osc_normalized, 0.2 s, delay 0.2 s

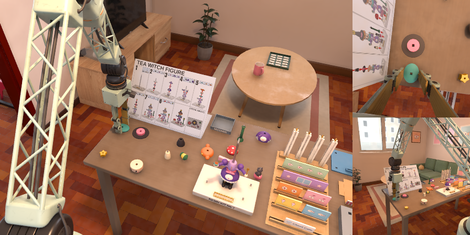R 701 185 26, 0 0 -100, -100 0 0, 54. Camera -125 -415 956, 70 27 -66, 38 -92 3

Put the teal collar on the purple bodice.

[-0.041, -0.138, 0.160, 0.000, 0.000, 0.000, 0.43]
